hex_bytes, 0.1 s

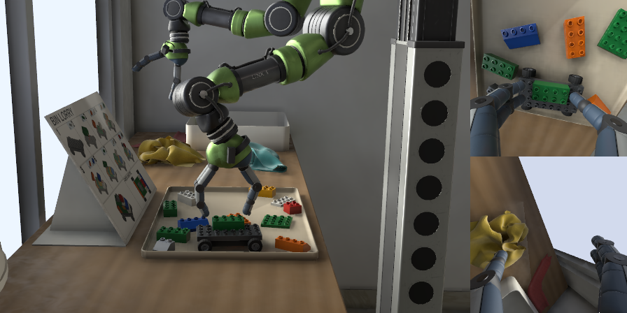R -253 199 1990, -58 81 6, -77 -57 27, 126, tips 0 -75 146, 12 74 147, -12 74 147. L -15 376 1215, -4 100 -1, 99 4 13, 68, tips 0 42 145, 12 -43 146, -12 -43 147. Base. Camera 453, 0 22 98, 100 -1 0

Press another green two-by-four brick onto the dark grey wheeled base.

8008008008008008000008008008008008008008008008008DB7B27FE7FC7F666D60F800800800800800800800800800800800800
